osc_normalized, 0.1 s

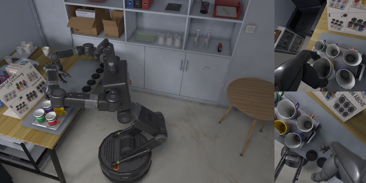R 452 -259 943, -74 30 -60, 57 -20 -80, 78, tips 15 0 124, 24 93 126, 6 93 126, -10 40 66, -22 39 59. L 508 -46 968, -27 -21 -94, -75 -56 34, 62, tips 15 -9 125, 24 -87 126, 6 -86 125, -10 -40 59, -21 -40 54. Base. Camera -85 1235 2094, -3 -75 -66, -100 5 -1

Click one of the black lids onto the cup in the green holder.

[-0.024, 0.007, -0.021, -0.006, -0.064, 0.153, -0.63, 0.000, 0.000, 0.000, 0.000, 0.000, 0.000, 0.000, 0.000, 0.000, 0.000, 0.000, 0.000, 0.000, 0.000, 0.000, -0.008, 0.034, -0.012, 0.070, -0.104, -0.077, -0.25, 0.006, -0.010, 0.000, 0.000, 0.014, -0.003, 0.000, 0.009, -0.004, 0.000, 0.000, 0.000, -0.002, 0.004, 0.010, 0.000, 0.000, 0.000]
